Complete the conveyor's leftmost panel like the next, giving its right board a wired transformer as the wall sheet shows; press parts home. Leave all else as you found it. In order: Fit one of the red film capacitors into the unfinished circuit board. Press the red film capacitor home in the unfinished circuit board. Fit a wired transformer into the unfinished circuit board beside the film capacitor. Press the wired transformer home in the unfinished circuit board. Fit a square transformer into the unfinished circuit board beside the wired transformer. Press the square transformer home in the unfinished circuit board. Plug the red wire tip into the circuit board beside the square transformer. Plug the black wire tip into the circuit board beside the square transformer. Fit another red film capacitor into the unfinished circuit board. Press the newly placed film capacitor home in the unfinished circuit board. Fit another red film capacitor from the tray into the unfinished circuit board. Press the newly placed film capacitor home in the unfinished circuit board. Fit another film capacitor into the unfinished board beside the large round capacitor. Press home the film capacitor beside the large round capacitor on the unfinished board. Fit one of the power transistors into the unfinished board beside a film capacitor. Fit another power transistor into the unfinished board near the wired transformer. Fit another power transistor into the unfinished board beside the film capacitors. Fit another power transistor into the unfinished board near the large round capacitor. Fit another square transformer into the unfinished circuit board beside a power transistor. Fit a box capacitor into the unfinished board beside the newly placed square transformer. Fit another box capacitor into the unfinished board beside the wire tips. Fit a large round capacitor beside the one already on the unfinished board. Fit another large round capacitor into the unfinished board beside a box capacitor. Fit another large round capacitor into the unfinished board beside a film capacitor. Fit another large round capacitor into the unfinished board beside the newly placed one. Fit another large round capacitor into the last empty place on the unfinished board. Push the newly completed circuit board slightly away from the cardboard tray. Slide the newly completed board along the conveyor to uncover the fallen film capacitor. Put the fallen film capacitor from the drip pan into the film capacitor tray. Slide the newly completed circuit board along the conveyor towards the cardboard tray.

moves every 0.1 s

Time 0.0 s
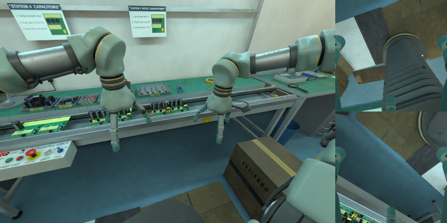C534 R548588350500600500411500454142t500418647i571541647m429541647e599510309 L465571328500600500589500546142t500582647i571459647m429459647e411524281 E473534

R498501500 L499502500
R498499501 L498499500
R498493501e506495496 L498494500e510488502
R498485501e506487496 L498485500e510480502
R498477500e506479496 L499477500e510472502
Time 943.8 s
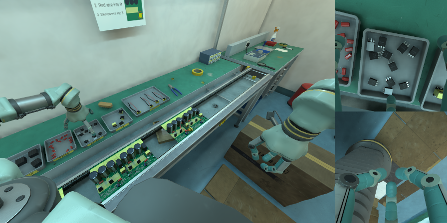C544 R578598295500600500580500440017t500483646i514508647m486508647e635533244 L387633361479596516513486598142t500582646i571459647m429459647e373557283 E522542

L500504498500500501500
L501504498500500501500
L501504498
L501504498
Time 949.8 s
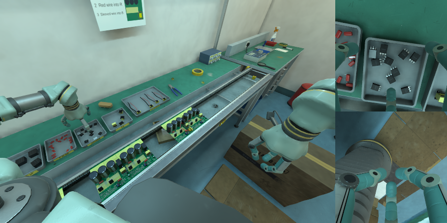C543 R578598295500600500580500440017t500483646i514508647m486508647e635533244 L384632363479597515517489598106t500564647i553470647m449471647e374557283 E522542

L505501494496508498500t500493500i489506500m510506500
L506503494496508498500t500492500i490506500m510506500
L506503493496509498500t500492500i490506500m510506497
L506503493496509498500t500492500i490506495m510506493
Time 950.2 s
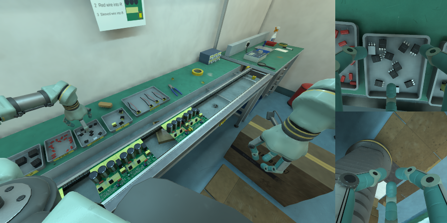C544 R578598295500600500580500440017t500483646i514508647m486508647e635533244 L386633361483598512528493596082t500555647i541476647m461478645e374557283 E522542

L506503493496509498500t500492500i490506492m510506490
L506504493496508498500t500491500i489506488m511506489
L506504493496508497500t500489496i490506490m510506492
L506503493497509497500t500488491i490506493m509505495
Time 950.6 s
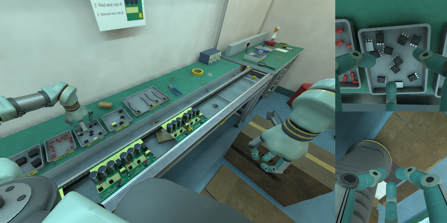C544 R578598295500600500580500440017t500483646i514508647m486508647e635533244 L388635359487599509538497593054t500543645i527484634m474485634e374557283 E522542

L505503494497509497500t500488488i491505497m508505498
L505503493497509498500t500488489i494503499m505503499
L506503493496508498500t500490494i495503500m504502500
L506503493496508498500t500492497
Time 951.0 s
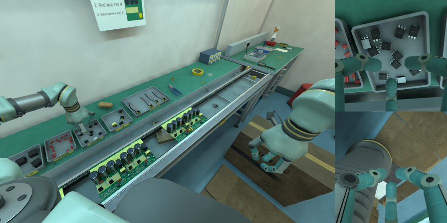C544 R578598295500600500580500440017t500483646i514508647m486508647e635533244 L390636358491599506548499588034t500529633i520488633m480489632e374557283 E522542

L506503493497509497500t500494499
L506504493497509497500t500495500
L505504493497509497500t500495500
L506503493497508497500t500496499i498501499m502501499
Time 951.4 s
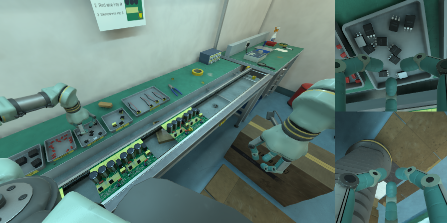C544 R578598295500600500580500440017t500483646i514508647m486508647e635533244 L392637356496600502558501582028t500523633i519489633m481489633e374557284 E522542

L505503493497509497500t500495498i494503497m506503497
L505503494498508497500t500499499i497502499m503501499
L504503495498506498500t500500501i501499501m499499501
L503502496499504499500
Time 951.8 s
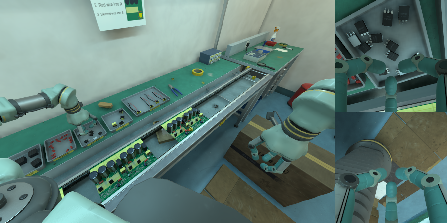C544 R578598295500600500580500440017t500483646i514508647m486508647e635533244 L393638355499600500565501576023t500520632i516491632m484490632e374558284 E522542

hold
L501500497
Li501500500
hold
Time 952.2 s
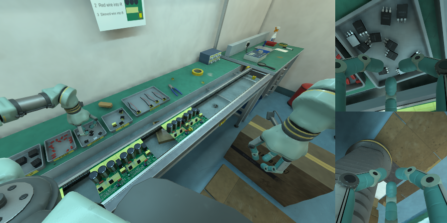C544 R578598295500600500580500440017t500483646i514508647m486508647e635533244 L394638354500600499566501575026t500521633i518489633m482489633e374558284 E522542

hold
L499506498500502500500
L497516499500505500500
L496523499500508500500
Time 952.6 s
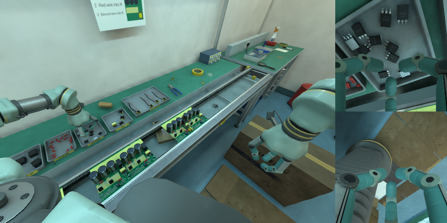C543 R578598295500600500580500440017t500483646i514508647m486508647e635533244 L393641355500600499569501572026t500521633i518490633m482489633e374558285 E522542

L497524499501508500500
L498519499501505500500
L499514498
L500509498500501500500
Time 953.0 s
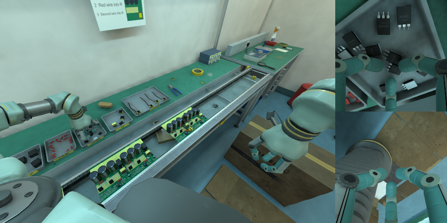C544 R578598295500600500580500440017t500483646i514508647m486508647e635533244 L392648355500600500573500568026t500521633i518490633m482489633e375560286 E522542

L501507497
L501505497
hold
Lt500502502
